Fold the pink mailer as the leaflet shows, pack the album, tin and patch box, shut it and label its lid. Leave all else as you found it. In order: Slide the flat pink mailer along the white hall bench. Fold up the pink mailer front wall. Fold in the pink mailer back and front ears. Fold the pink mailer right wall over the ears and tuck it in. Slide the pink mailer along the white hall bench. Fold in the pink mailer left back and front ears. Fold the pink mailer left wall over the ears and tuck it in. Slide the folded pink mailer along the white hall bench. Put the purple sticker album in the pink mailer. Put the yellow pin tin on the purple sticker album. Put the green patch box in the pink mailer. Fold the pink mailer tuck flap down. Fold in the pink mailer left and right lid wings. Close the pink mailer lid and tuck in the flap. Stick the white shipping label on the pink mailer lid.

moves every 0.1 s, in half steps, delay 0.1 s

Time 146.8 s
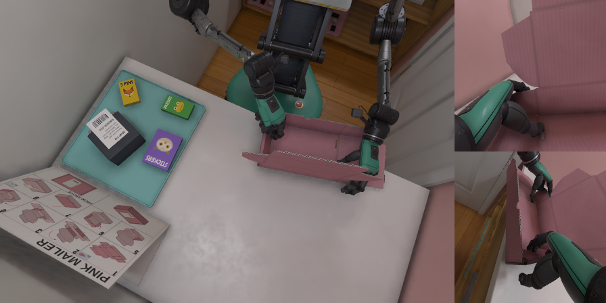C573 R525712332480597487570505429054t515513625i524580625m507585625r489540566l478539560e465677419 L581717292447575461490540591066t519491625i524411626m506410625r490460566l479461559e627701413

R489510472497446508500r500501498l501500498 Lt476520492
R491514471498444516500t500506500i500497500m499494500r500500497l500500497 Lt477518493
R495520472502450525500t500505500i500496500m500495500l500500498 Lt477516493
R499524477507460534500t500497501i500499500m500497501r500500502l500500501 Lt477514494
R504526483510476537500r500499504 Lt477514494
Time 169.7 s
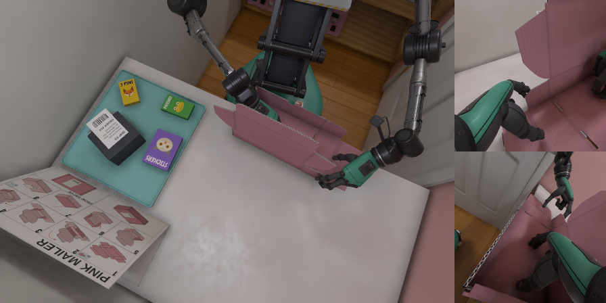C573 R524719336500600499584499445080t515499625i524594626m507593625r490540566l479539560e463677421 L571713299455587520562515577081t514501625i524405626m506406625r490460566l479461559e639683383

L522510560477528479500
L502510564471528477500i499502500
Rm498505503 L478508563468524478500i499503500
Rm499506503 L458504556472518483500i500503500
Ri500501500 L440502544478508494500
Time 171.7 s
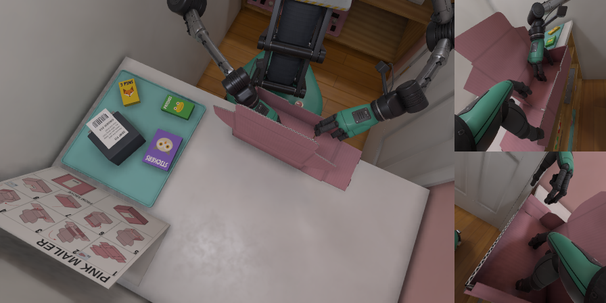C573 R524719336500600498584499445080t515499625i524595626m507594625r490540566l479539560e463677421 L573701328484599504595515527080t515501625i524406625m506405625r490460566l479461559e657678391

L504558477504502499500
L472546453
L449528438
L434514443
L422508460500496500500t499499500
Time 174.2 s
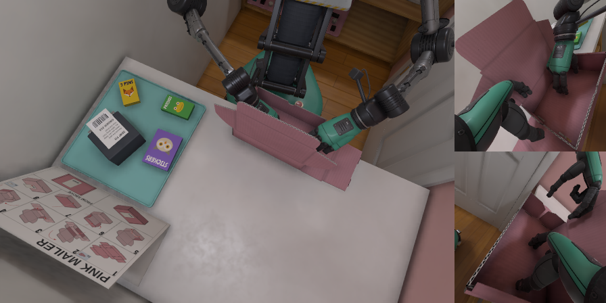C573 R524719336500600498584499445080t515499625i524595626m506594625r490540566l479539560e463677421 L557696316483599502588514545080t515501624i523406625m506406625r490460566l479461559e643679380

hold
Rm498510502
hold
hold
L500504494
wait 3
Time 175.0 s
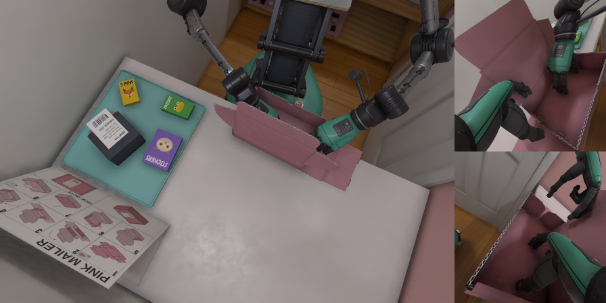C573 R524719336500600498584499445080t515499625i524595626m506594625r490540566l479539560e463677421 L557696316484599502588514545080t515501624i523406625m506406625r490460566l479461559e643679380

L516498507512486514500
L531496518526470526500e529522546
L544500523532464530500
L550506523530464533500
L564518520530464531500
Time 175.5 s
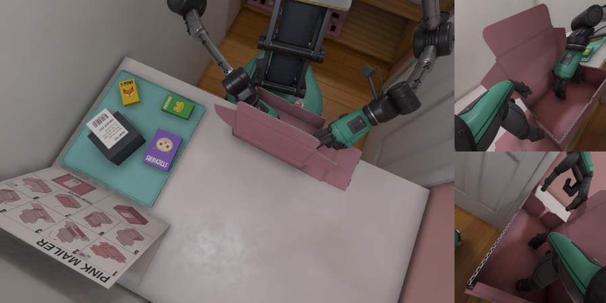C573 R524719336500600498584499445080t515499625i524595626m506595625r490540566l479539560e463677421 L563695321465593513574519565080t515501624i523406625m506406625r490460566l479461559e648682388

L575530520529466529500
L582536521529466529500
L586540521532464530500e524514602
L589540523532464530500
L585544524530466531500
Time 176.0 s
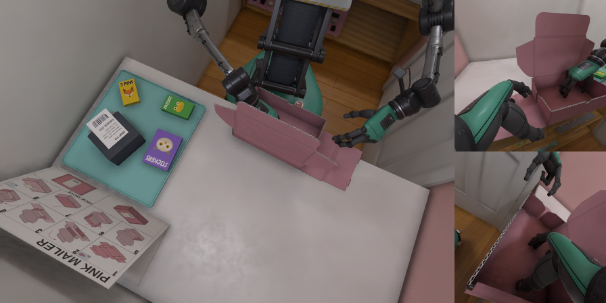C573 R524719336500600498584499445080t515499625i524595626m506595625r490540566l479539560e463677421 L585703328433572518540514591080t515501624i523406625m506406625r490460566l479461559e659686417

L577554521529468529500
L567566516526470526500
L551586508522474523500
L536602503521478520500
L524600495517482517500
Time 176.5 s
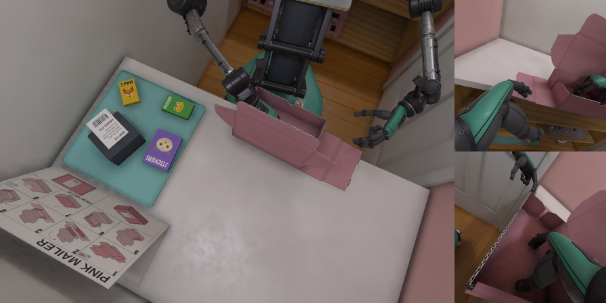C573 R524719337500600498584499445080t515499625i524595626m506595625r490540566l479539560e463677421 L599718333415552512515501599080t515501624i523406625m506406625r490460566l479461559e655689432

Rm499510502 L514584486513484512500
L495550465509490505500
L479522452
L482504460
L493502481500500500500
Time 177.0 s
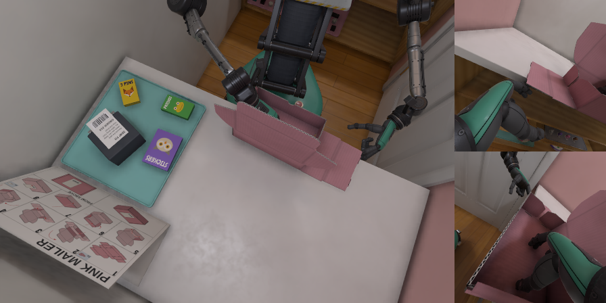C573 R524719336500600498583499445080t515499625i524595626m507595625r490540566l479539560e463677421 L599731326411544508506494600080t515501624i523406625m506406626r490460566l479461559e648694429

hold
hold
Rm498510501
hold
L500492496t500494500i500505500m500505500
L503470490t500488500i500511500m500511500
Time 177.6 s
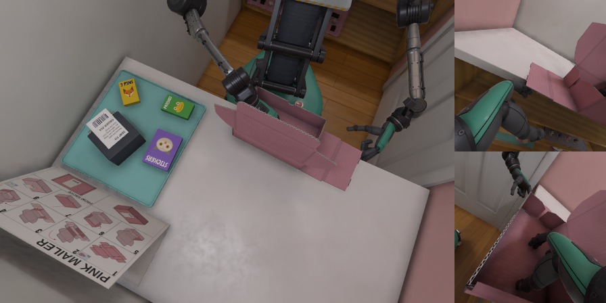C573 R524719336500600498583499445080t515499625i524595626m507595625r490540566l479539560e463677421 L599731325411544508506494600080t515501624i523406625m506406626r490460566l479461559e647695427

Rt499500500 L506454487499502498500t500487500i500511500m500512500
L504450488495506498500t500488500i500511500m500512500
L502454488490514497500t500489500i500512500m500512500
Rm498509502 L497456488481526495500t500490500i500512500m500512500
L489460489475532493500t500491500i500505500m500506500
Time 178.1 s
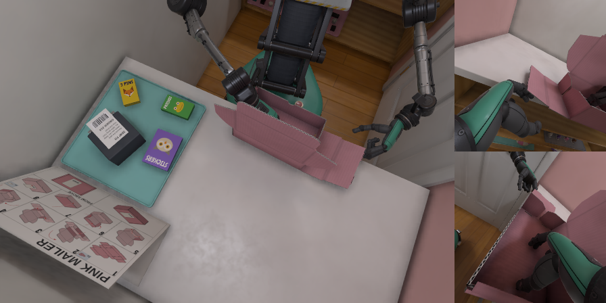C573 R524719336500600498583499445081t515499625i523595626m506595625r490540566l479539560e463677421 L600721324412546511511498599048t515485624i523422626m506422626r490460566l479461559e651692425

L478468494473534491500t500498500i500505500m500505500
L469474497473534491500t500498500
L464478497473534491500t500499499m500503499
L461482499475534491500t501490498i500506499m500506498r500500498l500499498
L461488499475534491500t501483496i500509498m500508497r500500497l501500497
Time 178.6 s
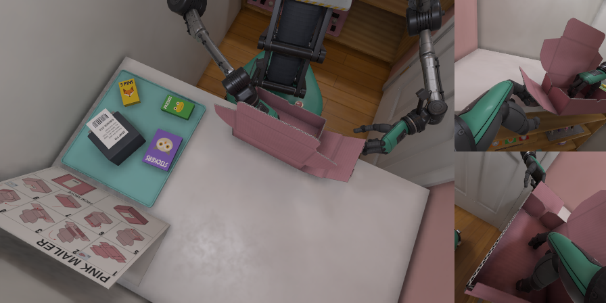C573 R524719336500600498583499445080t515499625i523595626m506594625r490540566l479539560e463677421 L594712324421557523540519590032t515477624i523431626m506431625r490460566l479461559e652691415

L461492499475534491500t501486497i500507498m500506498l501500497
L461496499473534491500t499506502i501495501m500495502r500500501l500500502
L460500497473534491500i501490502l500500502
L462504496475534491500i502489502m500494502
L464504495475534491500i501492501r500500501l500500501
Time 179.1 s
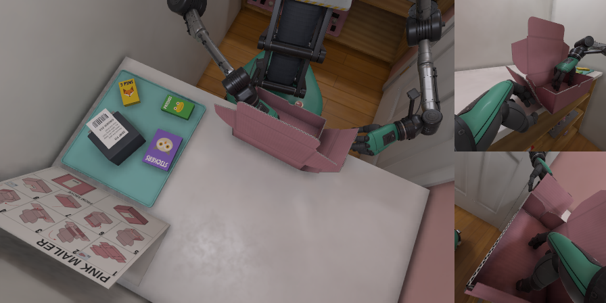C573 R524719336500600498583499445080t515499625i523595626m506594625r490540566l479539560e463677421 L585710324434569530567534566023t515471624i523434625m506432625r490460565l479461559e649690405

L467502494473534491500
L470498495475532491500
L473494496477530492500i501498500
L477482496474524495500
L483462494467516503500i501499500
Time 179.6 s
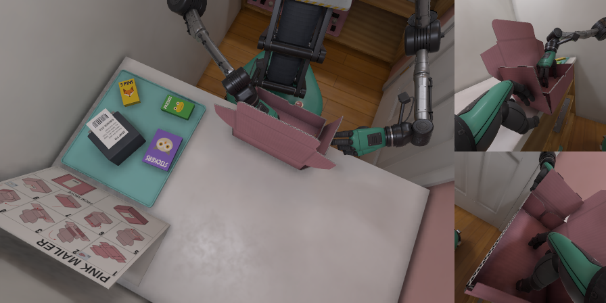C573 R524719336500600498584499445080t515499625i523595626m506594625r490540566l479539560e463677421 L576710324450582529586541532031t515476625i524429625m506431625r490460566l478461560e644688393

Rm498510502 L483454494463514504500
L475464493464518502500
L467482492467524494500i500499501
L462496491469528487500i500498501
L460506492469528482500i500495501
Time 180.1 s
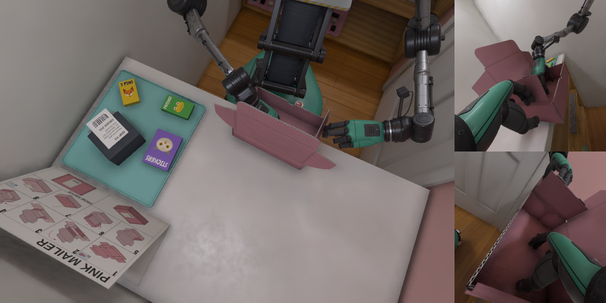C573 R524719336500600498583499445080t515499625i523595626m506594625r490540566l479539560e463677421 L571701323455589510589545502028t515476625i524435625m506431625r490460566l478461560e642686389

L460516492470528478500i500491502
Rm499511502 L462522491469526476500i501487503
L467528492470524473500i501484504m500497501
L473538491470524473500i502480505
L480546489469524476500i502481503m500499500
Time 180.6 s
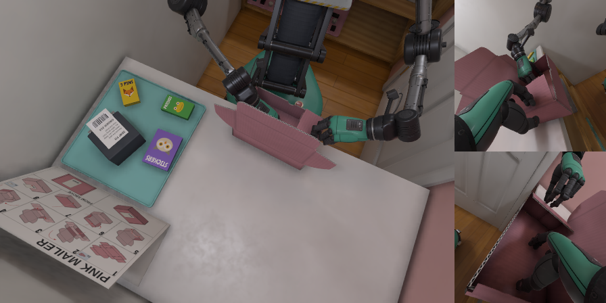C573 R524719337500600498583499445080t515499625i523595626m506595625r490540566l479539560e463677421 L563703321474596492592523469029t515476625i523432625m506431625r490460566l478461560e638682381

L491546489470520480500i501495500
L500554489475512480500i500506499m500501501
L503552490476506477500i499509499
L500544494474502467500i499508499m500504500
L495536498475502460500i499506499m500504499
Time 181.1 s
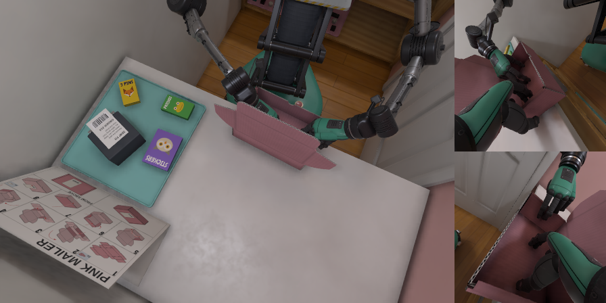C573 R524719336500600498583499445081t515499625i523595626m506596626r490540566l479539560e463677421 L561713319490595470589495454034t515476625i524426626m506428626r490460566l478461560e638682380

Rm499507502 L496534500477500458500i500506499
Rm499506501 L501534497483498464500i500506499m500505499
Li500506499
Rm499501502 Li500506500
Rt501500500m499500502 Lt500494499i500501500m500503499
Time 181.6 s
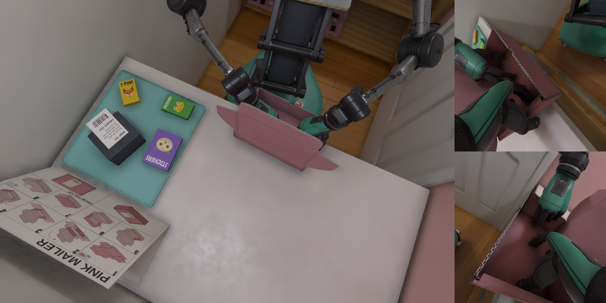C573 R524719336500600498583499445084t514499625i523595626m506601625r490540566l479539560e463677421 L560717319513589456584467457034t515478625i523429625m506430626r490460566l478461560e635681378

Rm499498502 Lt501490498i500502500m500504499r500500498l501500498
R499522498m499497502 L509514490r500500497
R503512492m499496502 L512514487t500494499i500503500l501500498
R504508490m500496502 L515514483498500494500i500504500m500505499l500499498
R504508490m500496502 L522514480r500499499
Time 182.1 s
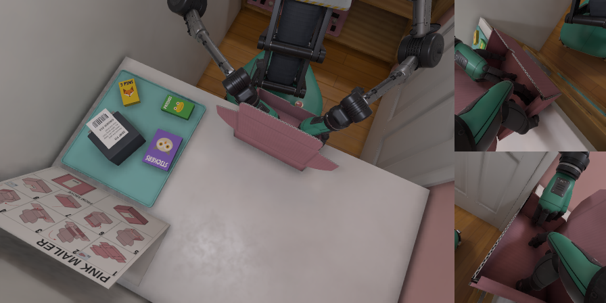C573 R524719336500600499583499445083t515499625i523595626m506598626r490540566l479539560e463677420 L560717319512589457584467456030t516473624i523428625m506429625r490460563l479461558e635681378

R503510492m500495501 L523514482
R502512495
R503512497m499493500
R503512497
R503512497m500493500
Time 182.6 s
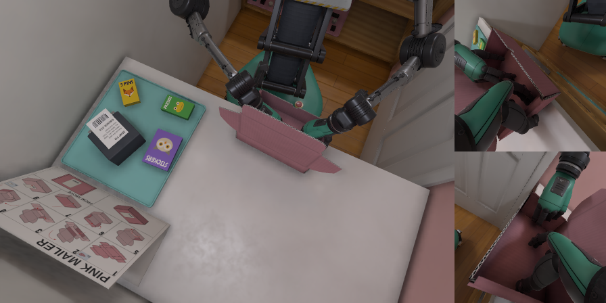C573 R526719334499600500583501445082t515499625i523595626m506597626r490540566l479539560e465676418 L562717317512589456583467456029t515473624i523428625m506429626r490459562l478460556e636680378

R503512497m500493500
R503510497 L510514492503498501500
R503510497 L512512491510498513500
R503510497 L512508491515498522500
R503510497 L512506491517498526500t499498500
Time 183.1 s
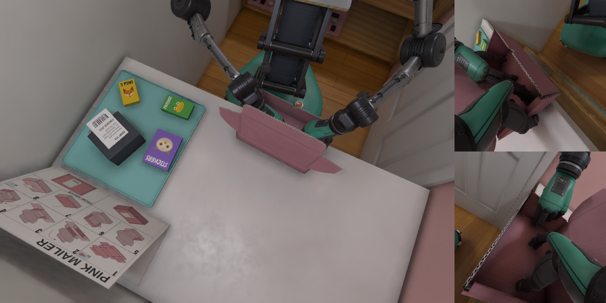C573 R527719333498600500583502445080t515499625i523595626m506592625r490540566l479539560e466676417 L563717317508591459585472455027t515472624i523429625m506430625r490459562l478460556e637681378

R503510497m500499502 L510504494513498521500t499499500
R503510497 L509504494506498510500t499496499i500505499m500504498
R503510497m500500502 Lt500492498m500503499r500501499
R503512497m500501501 L505504496t500491498m500503499
Rm500502501 Lt501490498m500503500l501500499
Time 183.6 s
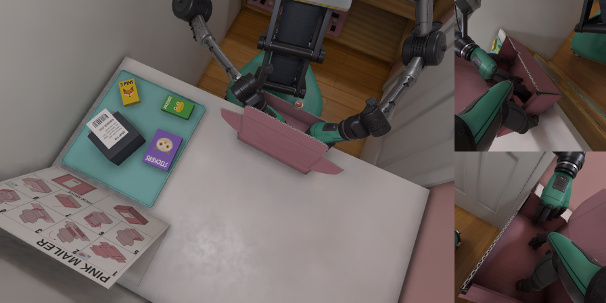C573 R529719332498600500583502445078t515499625i523595626m506590626r490540566l479539560e468676415 L563717317495594466588488453024t514473624i524433625m506435624r490458563l478460556e638681380

R500512500m500504501 Lt501489497i499504499m500503499
Rm500505501 Lt501487497i499505499m500504499r500501498
Rm500506501 Lt501486497i499506499m500505499l500500499
Rm500507501 Lt501485496m500505498r500500498
Rm500508501 Lt501486497i500505499l500500499
L502496499502498499500t500494498i500502499m500502499r500501500
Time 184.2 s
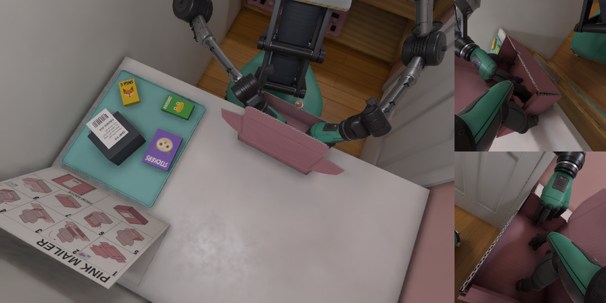C573 R529719332498600500583502445079t515499625i523595626m506591625r490540566l479539560e468676415 L564717317496594466588487453023t514473624i523434625m506436624r490458561l479460555e639681380

Rm500509501 L500486500499498496500t500501500i500499500m500499500r500500501l500500501
L497484499r500500501
Rm499510501
hold
Rm499508500
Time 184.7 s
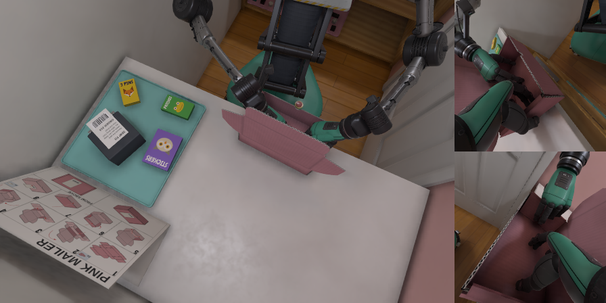C573 R529719332498600500583502445080t515499625i523595626m506594625r490540566l479539560e468676415 L563715317498594465588486454028t515476625i523432625m506434624r490458562l478460556e639681379

Lt500497500
Lt500496499
Rm500508501 L500500500i500502499m500501500
L501498502t500495499
hold
Lt500494499i499502500
hold
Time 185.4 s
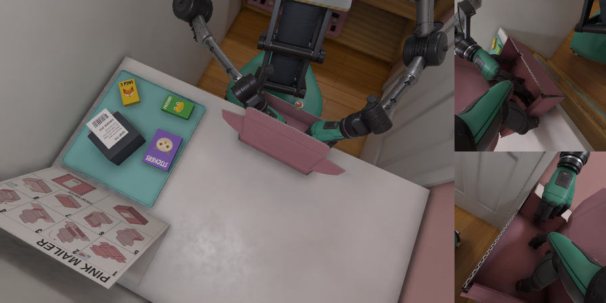C573 R529719332498600500583502445080t515499625i523595626m506594625r490540566l479539560e468676416 L564715317497594466588486454028t514476625i523432625m506434624r490458562l478460556e639681379

Lt500493498
Lm500501499
Lt501495499i501499500m500499500r500502504l501501504
Lt501489498i501503499m500503499r500502503l501501503
Rm499509501 Lt503479495i500509498m500508498r500501500l501500500
Lt504469489i498515496m500513495r500500497
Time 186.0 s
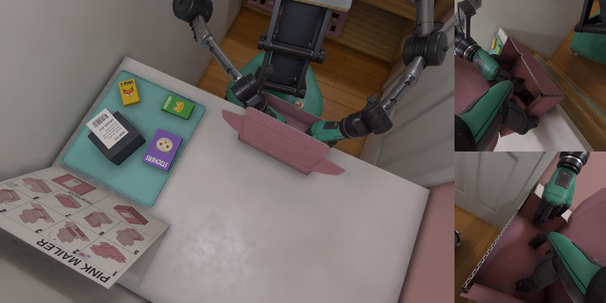C573 R529719332498600500583502445080t515499625i523595626m506594625r490540566l479539560e468676416 L564715317497594466588486454026t514475624i524432625m506435624r490459565l479461559e639681379

Lt504470489l501500497
Lt504469488m499512495r500500497l501500498
Lr500500497l500500498
Ll500500498
Rm500510501 Lr500499497l500500498
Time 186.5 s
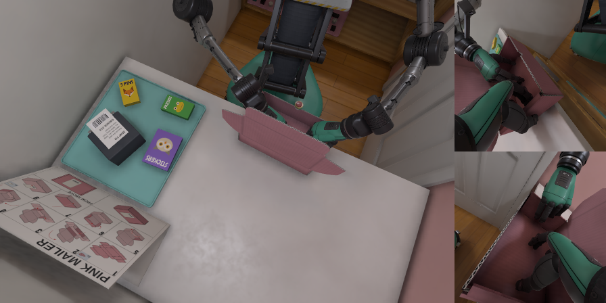C573 R529719332498600500583502445080t515499625i523595626m506594625r490540566l479539560e468676416 L564715317497594466588486455017t514471624i522439624m505440623r490459561l479460555e639681379

L496498501506500509500t504471489l500499498
L498496501513500523500r500499497l500499498
Rm500510501 L501494497519500531500l500499498
L501494497520500533500r500499498
L499494498519502536500t503475490l500499499
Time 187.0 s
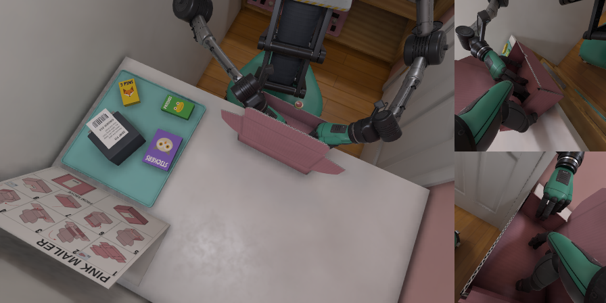C573 R529719332498600500583502445081t515499625i523595626m506594625r490540566l479539560e468676416 L565714316483595475589504454012t515467623i522440623m505441623r490458557l478459552e640681381

L499494498519502536500i500506498r500499499
Rm500510500 L497494499514500524500
L496496500507500512500
hold
hold
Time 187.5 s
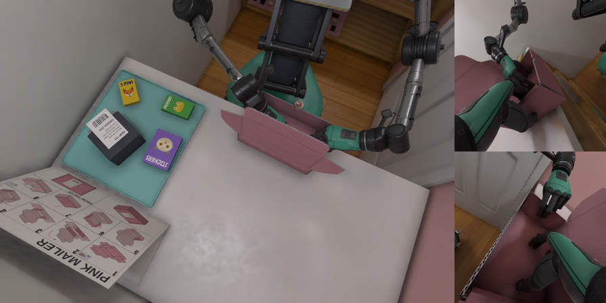C573 R529719332498600500583502445081t515499625i523595626m506595625r490540566l479539560e468676416 L565714316464592485586526455011t515467623i523441623m505441623r490457556l478458551e638683382

Lm500509496
L494498502499500498500t501483494i499503499m500506497
L491500504493500488500t500496499i500501500m500501499
Rm500509500 L489504504487500477500t500501500i500499500m500499500
L489508504484500470500
L491512504484500470500m500499500
